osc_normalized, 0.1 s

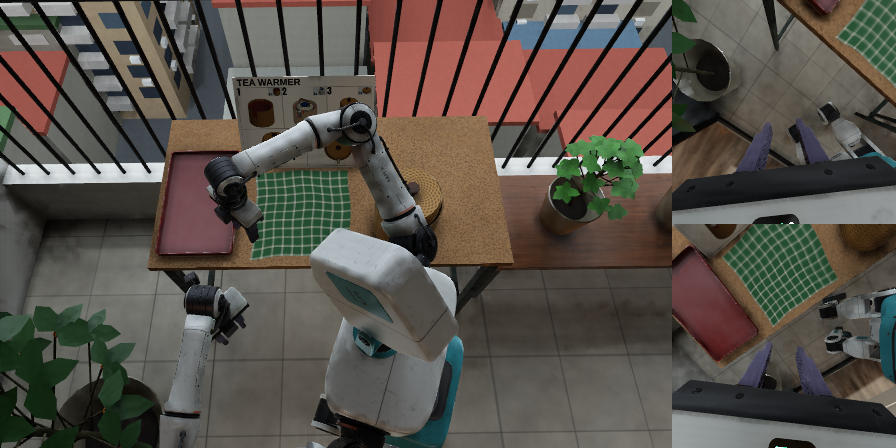R 450 -170 271, 1 0 -100, -91 41 -1, 45. L 406 59 188, 0 0 -100, -43 -90 0, 44. Base. Camera 80 224 1335, 14 -41 -90, -95 -31 -1

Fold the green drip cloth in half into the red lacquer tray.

[0.000, 0.000, 0.000, 0.000, 0.000, 0.000, 0.30, 0.000, 0.000, 0.000, 0.000, 0.000, 0.000, 0.30, 0.166, -0.005, -0.089]
